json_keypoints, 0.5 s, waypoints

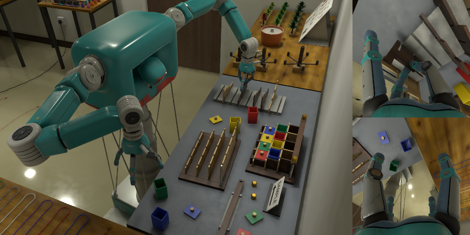R 328 -383 290, -1 -1 -100, -91 -41 1, 126, tips 0 -73 123, 72 0 123, 0 72 123, -72 0 123. L 325 518 88, -1 0 -100, 99 14 -1, 0, tips 0 4 122, 84 0 118, 0 -7 122, -80 0 120. Base. Camera 847 -901 1045, -45 64 -62, 84 54 -5
{"right": {"points": [329.1, -382.0, 409.8, 394.2, -353.0, 288.7, 261.3, -413.6, 290.8], "thumb": [0.0, -72.6, 123.2], "index": [72.4, 0.0, 123.3], "middle": [0.0, 72.5, 123.2], "ring": [-72.4, 0.0, 123.3]}, "left": {"points": [326.2, 518.3, 208.5, 335.1, 519.7, 88.4, 315.3, 516.9, 88.5], "thumb": [0.0, 4.0, 121.8], "index": [84.0, 0.0, 118.1], "middle": [0.0, -7.4, 122.0], "ring": [-80.0, 0.0, 120.3]}, "base": [0.0, 0.0, 0.000]}

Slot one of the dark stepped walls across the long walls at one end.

{"right": {"points": [329.4, -382.4, 409.3, 394.4, -352.9, 288.3, 261.5, -413.7, 290.4], "thumb": [0.0, -72.5, 123.2], "index": [72.3, 0.0, 123.3], "middle": [0.0, 72.3, 123.3], "ring": [-72.3, 0.0, 123.3]}, "left": {"points": [326.2, 518.4, 278.5, 335.1, 519.7, 158.4, 315.3, 516.8, 158.5], "thumb": [0.0, -23.1, 97.8], "index": [78.2, 0.0, 120.8], "middle": [0.0, 29.5, 84.2], "ring": [-77.1, 0.0, 121.0]}, "base": [-0.7, 0.1, -0.001]}
